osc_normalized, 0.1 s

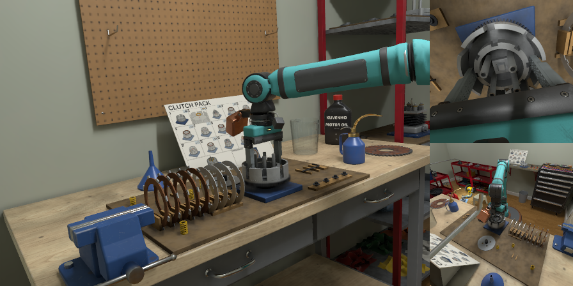R 683 203 92, 1 -1 -100, 9 100 -1, 95. Camera 3 968 361, 75 -64 -19, -66 -75 -8

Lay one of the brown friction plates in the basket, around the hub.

[-0.001, 0.022, 0.098, -0.008, -0.005, 0.035, -0.72]
